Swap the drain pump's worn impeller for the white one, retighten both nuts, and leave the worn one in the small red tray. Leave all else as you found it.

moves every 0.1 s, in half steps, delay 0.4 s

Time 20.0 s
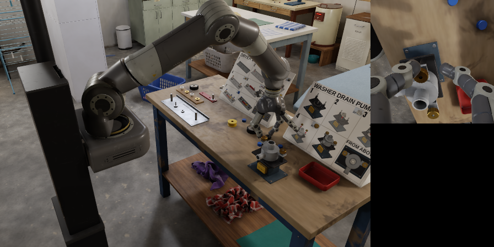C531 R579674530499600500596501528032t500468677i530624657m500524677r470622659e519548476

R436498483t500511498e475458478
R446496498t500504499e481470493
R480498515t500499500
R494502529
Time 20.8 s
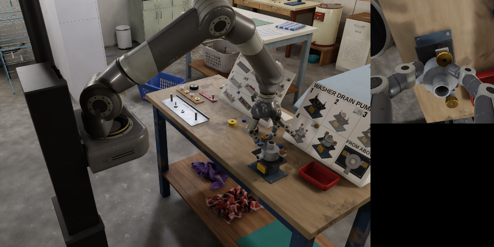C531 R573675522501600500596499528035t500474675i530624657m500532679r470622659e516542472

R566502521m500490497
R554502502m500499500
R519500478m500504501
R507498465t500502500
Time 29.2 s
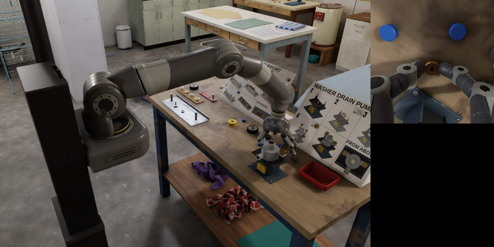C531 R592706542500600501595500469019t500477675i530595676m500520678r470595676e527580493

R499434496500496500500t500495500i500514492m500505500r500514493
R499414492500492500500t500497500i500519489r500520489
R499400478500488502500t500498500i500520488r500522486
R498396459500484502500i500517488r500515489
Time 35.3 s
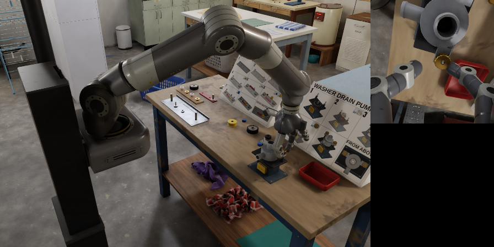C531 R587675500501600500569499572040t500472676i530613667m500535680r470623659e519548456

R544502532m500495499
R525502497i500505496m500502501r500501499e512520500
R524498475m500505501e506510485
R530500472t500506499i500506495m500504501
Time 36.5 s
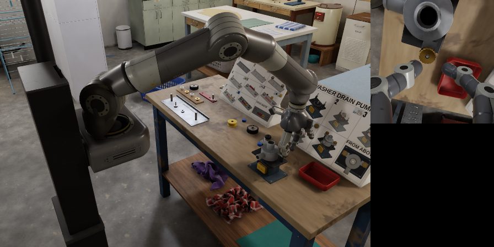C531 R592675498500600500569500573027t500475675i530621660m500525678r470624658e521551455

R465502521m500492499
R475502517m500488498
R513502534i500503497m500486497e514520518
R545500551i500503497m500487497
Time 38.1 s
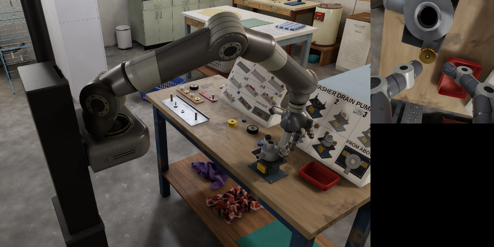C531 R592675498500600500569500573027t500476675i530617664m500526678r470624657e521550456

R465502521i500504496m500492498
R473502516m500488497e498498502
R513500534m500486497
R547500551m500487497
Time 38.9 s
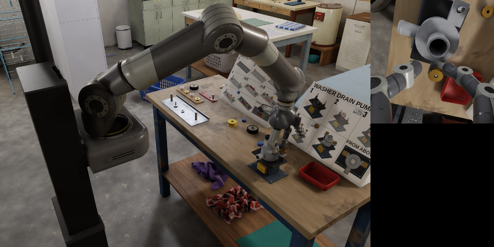C531 R589675508500600500569500573028t500472676i530624657m500523677r470624657e521551461

R535502479t500510498
R529502484t500512497
R491500466t500513497
R455498449
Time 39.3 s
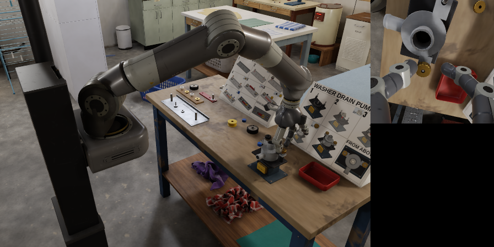C531 R592675505499600500569501572038t500464677i530624657m500525678r470624657e523553461

R454496469t500503499
R471498506t500497501
R478504527e499496504
R472504530t500496501m500495499
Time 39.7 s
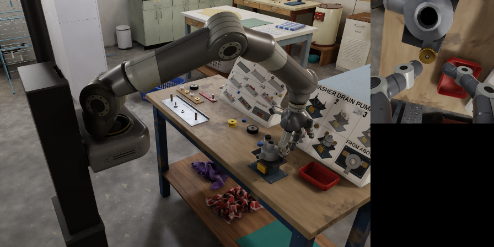C531 R592675498500600500569500573027t500476675i530624657m500526678r470624657e521550456

R467502520m500491499
R473500516m500488498
R511502534m500486497
R545502551m500487497
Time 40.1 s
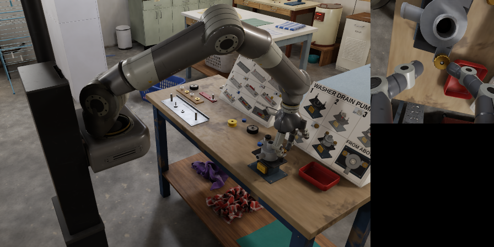C531 R587675500501600500569499572038t500473675i530624657m500535679r470624657e519547455

R544502532m500496499
R525500497m500503501
R523498477
R530500472t500507499m500504501
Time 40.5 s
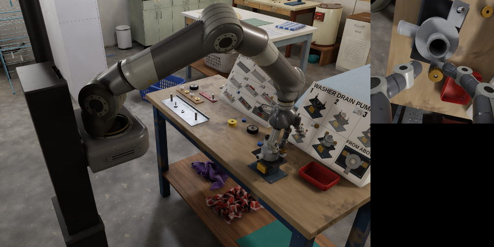C531 R589675508500600500569500573027t500472675i530624657m500522677r470624657e521551461

R535502479t500509498
R530502486t500512498
R504502482t500512498
R482500473t500511498
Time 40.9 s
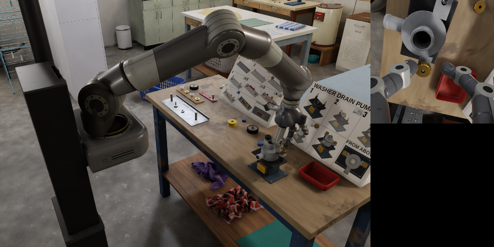C531 R593674505499600500569501572037t500464677i530624657m500525678r470624657e523553461

R481498479
Rt500499500
Rt500495501
hold
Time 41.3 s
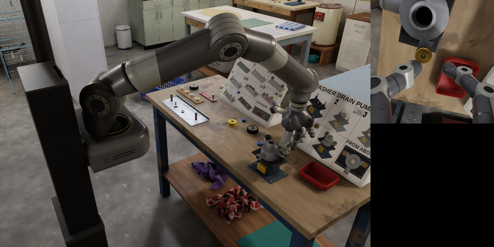C531 R594675501500600500569500573027t500475675i530624657m500526678r470624657e522553458

R496498497
R484500484
R473500474
R473500490e490486484
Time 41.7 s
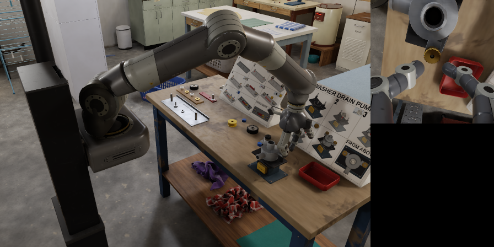C531 R594675500500600500569500573029t500474675i530624657m500526678r470624657e522552457

R478500513
R478502527
R471500532m500496499
R464500525m500491498
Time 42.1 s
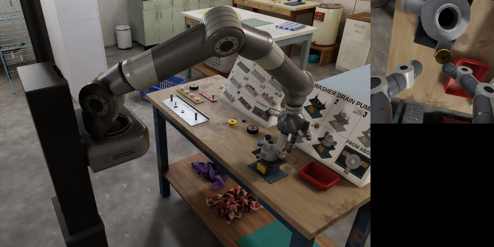C531 R590674496501600500569499572032t500472676i530624657m500528679r470624657e520549454

R473502518m500487497
R513502534m500486496
R547500551m500487497
R544500532m500496499
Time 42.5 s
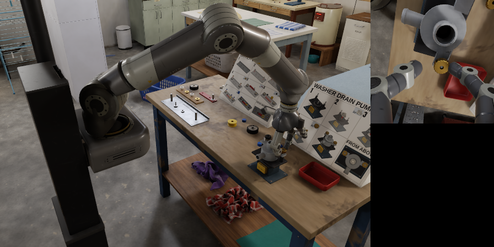C531 R585674502501600500569499572040t500472676i530624657m500535680r470624657e519547456

R525500497m500502501
R523498477m500505502
R532500472t500507498
R537502479t500510498
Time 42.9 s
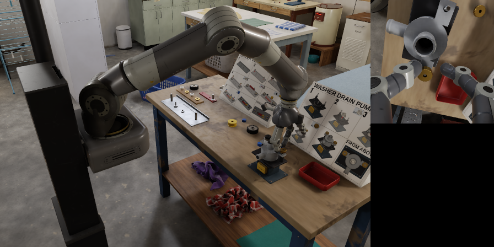C531 R590675509499600500569501572030t500468677i530624657m500521676r470624657e522552462

R529502482t500512498m500501500
R489502464t500513498
R453500447t500511498e476462452
R452496469t500503499
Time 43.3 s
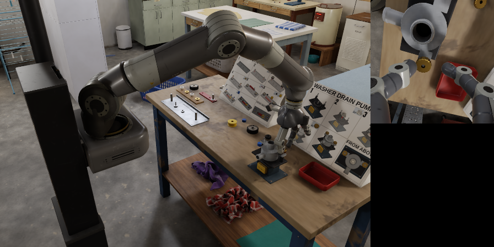C531 R595674504500600500569500572038t500464677i530624657m500525678r470624657e523554460

R473498506t500497500
R480502529
R471500532t500496501m500495499
R464500523m500492498
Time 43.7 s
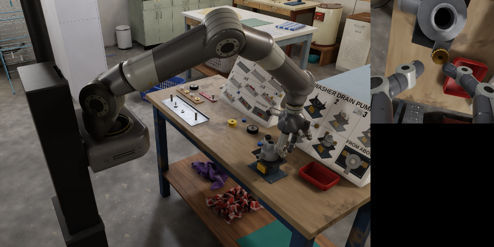C531 R589674496501600500569499573029t500476675i530624657m500528679r470624657e520549454

R473502516m500488497
R513502534m500486497
R547500551m500487497
R544500532m500495499
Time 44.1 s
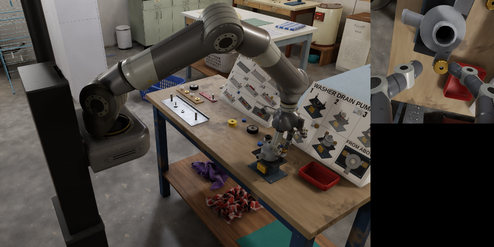C531 R585674502501600500569499572040t500472676i530624657m500535680r470624657e519547456

R525500497m500502501
R523498477t500505499m500504501
R530500474t500507498m500504501
R537502481t500510498
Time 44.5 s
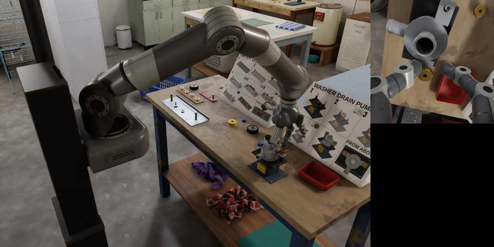C531 R590675509499600500569501572031t500467677i530624657m500521677r470624657e522552462

R531502482t500512497
R491500464t500513497e492488469
R453498447t500511497e477462450
R452496469t500503499
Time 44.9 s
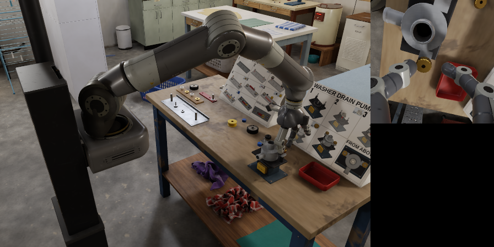C531 R595674504500600500569500572038t500464677i530624657m500525678r470624657e523554461

R471498508t500497501
R478504529
R472504530t500496501
R465502521m500492499
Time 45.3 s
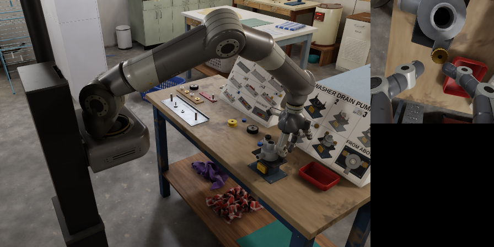C531 R590674496501600500569499573028t500476674i530624657m500528678r470625657e520549454

R472500514m500488498
R497500518m500486497
R523502525500504502500m500487497
R529502512500524502500m500491497
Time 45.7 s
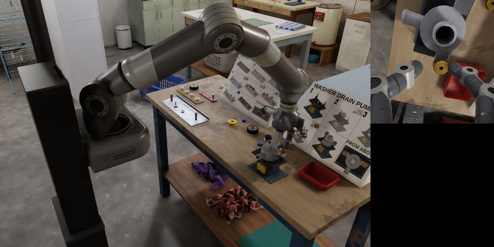C531 R585674502501600500569499573039t500473675i530624657m500535680r470625657e519547456

R523500495500548500500m500499500
R514500486500576500500m500504501
R508500489500596500500m500505501e498496516
R505502495500604500500m500504501e496492518
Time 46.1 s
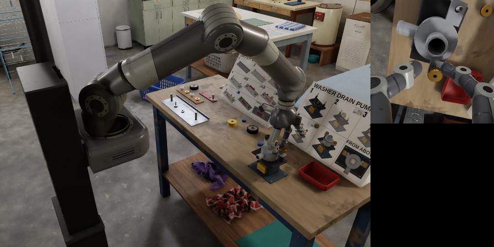C531 R587674505500600500574500567026t500472675i530624657m500521677r470625657e520549460

R502500498500602498500
R500500500500568498500m500501500
R498500502500526500500
hold
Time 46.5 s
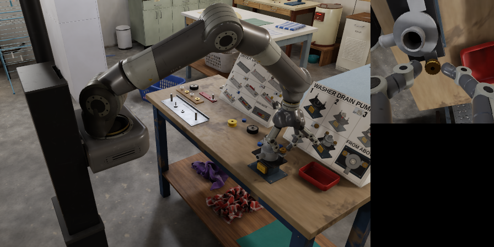C531 R590675503499600500600501505030t500472675i530624657m500525678r470624657e520548463

hold
Rt500502500m500498500
R500498500500498500500t500504500m500496500
Rm500496500
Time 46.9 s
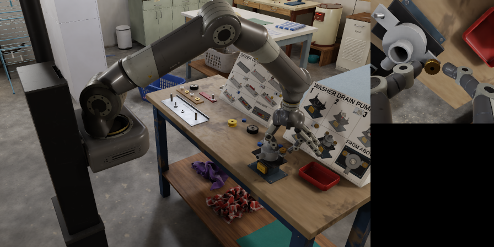C531 R590675503500600500597500474031t500472675i530624657m500526678r470624657e519547466

R500500500500490500500t500504500m500496500
R500500500500452500500t500504500m500496500
R500500500500414500500t500503499i500499501m500495498r500499501
R500500500500400500500t500509497i500495505m500485494r500494505e506512469
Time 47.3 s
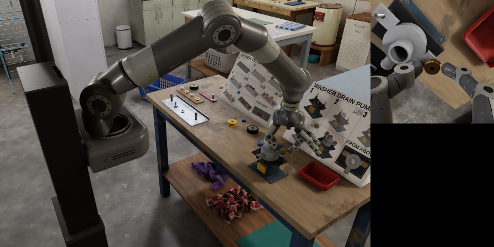C531 R590674503500600500597500475025t500475675i530624657m500523678r470624657e519547466

R500500500500398500500t500516494i500493506m500475489r500493506e510518461
R500500500500400500500t500517493i500493506m500474488r500492506
R500500500500400500500t500518493i500492506m500474489r500492506
R500500500500400500500i500492506r500492506
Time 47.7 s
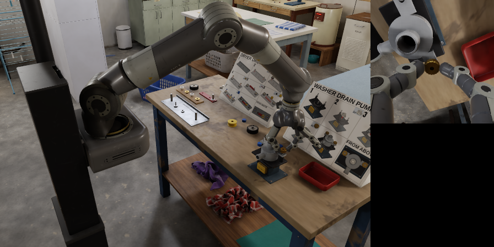C531 R590674503500600500596500529021t500477675i530623658m500520677r470623658e520549461

R500500500500400500500t500518493i500492506r500492505e505516477
R500500500500406500500i500492505r500492505
R500500500500440500500i500492505r500492505
R500498500500478500500r500492505
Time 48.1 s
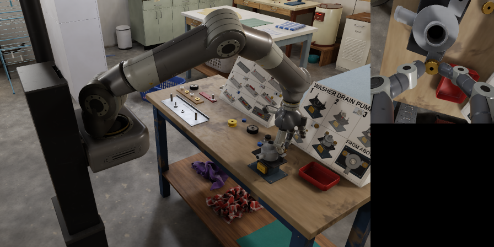C531 R590674503500600500548500588018t500477675i530614666m500519677r470613666e522552456

R500496500i500494503r500492505
R500494500r500492504
Ri500496502
Rt500508498i500496502m500482493
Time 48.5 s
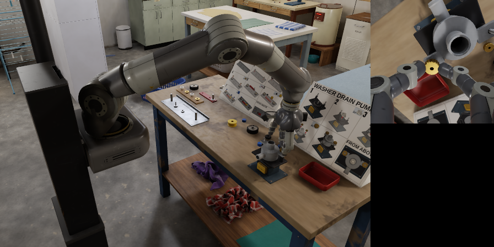C531 R590674503500600500503500600018t500478675i530605672m500519677r470604672e522553453

Rt500508497i500496502m500483493
Rt500506498m500485494r500499500
Rt500504499i500498501m500488495
R498508498500506500500t500501500i500505497m500493497r500506497
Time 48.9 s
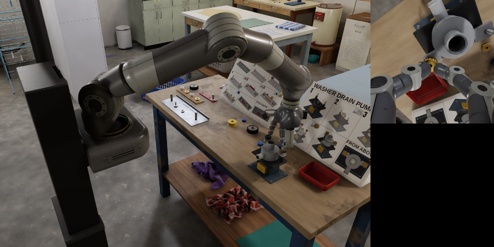C531 R590673504500600500503500600003t500486672i530600674m500512675r470596676e522553453

R498508498500516500500t500493502i500516490m500503500r500516491
R498510498500550502500t500487503i500517490m500512502r500523487e495484536
R498510498500586502500t500485504i500516489m500513503r500518489e492476553
R500510498500602500500t500483504i500514490m500514503r500515489
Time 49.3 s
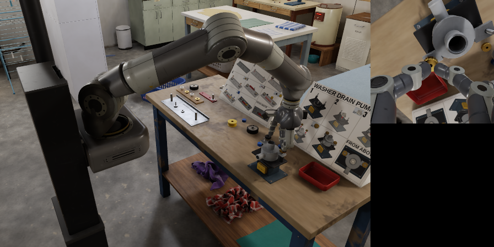C531 R590673504501600500504500600003t500486673i530597675m500513675r470596675e522552453

R500506498500606500500t500487503i500511491m500506502r500507494
R500502498500604500500t500494501m500501500
R500502500500604500500t500501500r500503497
R500502502500604500500
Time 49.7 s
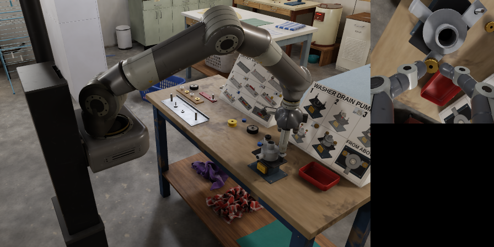C531 R590674503500600500556500583028t500474676i530618663m500525678r470620662e520549461

R500500500500606500500i500503497
R500500500500580500500i500503497r500503497
R500500500500534500500i500503497r500504496
R500500500500506500500i500503497
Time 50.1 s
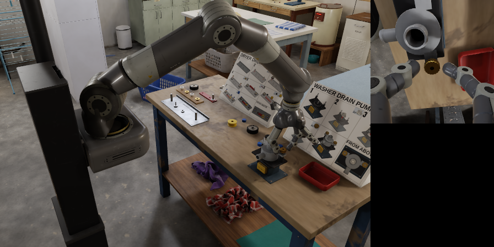C531 R590675503500600500599500517033t500470676i530620661m500526678r470623659e519547468

Ri500506495
Rt500502500r500503497
Rt500506500m500495500
R500500500500498500500i500503497
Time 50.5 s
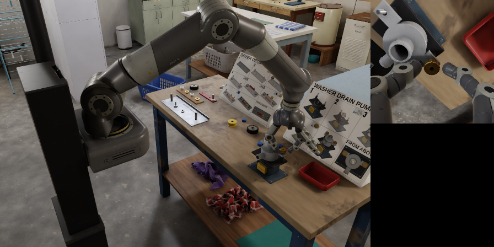C531 R590675503500600500598500480032t500471676i530618663m500526678r470622660e518546471

Rt500506500m500495500
R500500500500496500500t500501499m500499500
R500500500500468500500t500507497i500501499m500492497r500502498e502502484
R500500500500428500500t500513495i500498501m500481493r500499501
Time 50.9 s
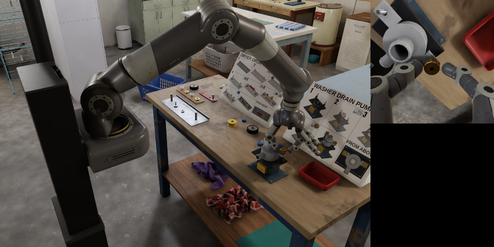C531 R590675503500600500598500481025t500475676i530624658m500523678r470621660e518546471

R500500498500402500500t500520492i500495504m500472487r500495504
R500500498500394500500i500493506r500493505
R500500500500394500500i500494504r500492506
R499500504502394500500i500496503m500473488r500492506e507514467
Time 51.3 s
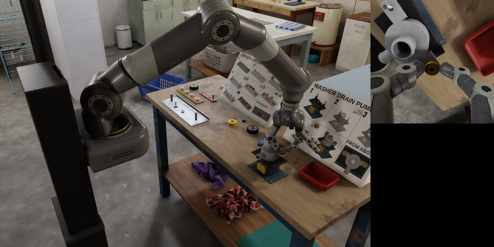C531 R590675503500600500600500508020t500477675i530620661m500520677r470620661e519546468

R497500506500394500500i500496503r500492505
R498502502500396500500i500494504r500495503
R493502505500408502500i500497502e506516469
R495502503500446500500r500496502
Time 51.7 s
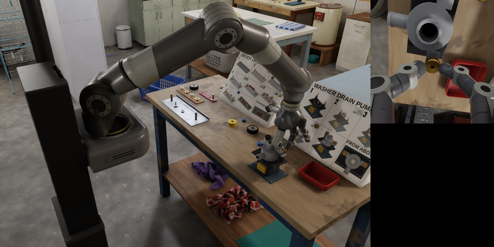C531 R590674503500600500563500578018t500478675i530611668m500520677r470612668e520549462

R496506499500482500500t500515494i500500499m500477490r500495503
R497508495500498502500
Rt500509497i500498501m500482493r500496502
Rt500508497i500494503m500484493
